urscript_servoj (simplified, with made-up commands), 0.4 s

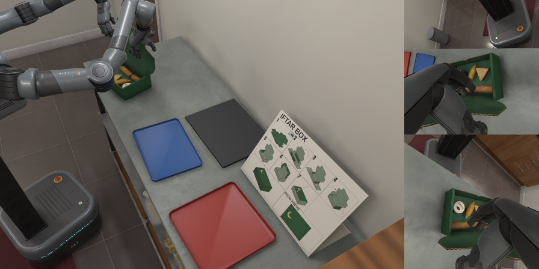R joints 69 50 -40 75 95 -102 -106, 659 -220 227, 44 -4 -90, -68 63 -37, 61, tips 17 8 124, 27 85 125, 6 86 125, -16 85 121. L joints 77 29 -41 64 87 -100 -104, 677 64 226, 46 -2 -89, 75 55 37, 60, tips 16 -8 123, 27 -84 125, 6 -85 124, -16 -85 121. Torso joints 634. Base. Camera -158 -1345 1128, 50 47 -73, 69 -73 0
right: servoj([1.2074, 0.8727, -0.6977, 1.3163, 1.6630, -1.7774, -1.8509])
right: rq_move(94)
right: set_thumb([0.017, 0.008, 0.124])
right: set_index([0.027, 0.085, 0.125])
right: set_middle([0.006, 0.086, 0.125])
right: set_ring([-0.016, 0.085, 0.121])
left: servoj([1.3469, 0.5106, -0.7208, 1.1214, 1.5218, -1.7536, -1.8184])
left: rq_move(96)
left: set_thumb([0.016, -0.008, 0.123])
left: set_index([0.027, -0.084, 0.125])
left: set_middle([0.006, -0.085, 0.124])
left: set_ring([-0.016, -0.085, 0.121])
set_torso([0.634])
set_base([0.000, 0.000, 0.0000])

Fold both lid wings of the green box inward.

right: servoj([1.1209, 0.8581, -0.6943, 1.3339, 1.6268, -1.6699, -1.8163])
left: servoj([1.2737, 0.4905, -0.7265, 1.1216, 1.4811, -1.6581, -1.7920])
left: set_thumb([0.017, -0.008, 0.123])
left: set_index([0.027, -0.085, 0.125])
left: set_ring([-0.016, -0.086, 0.121])
set_base([0.000, 0.000, -0.0002])
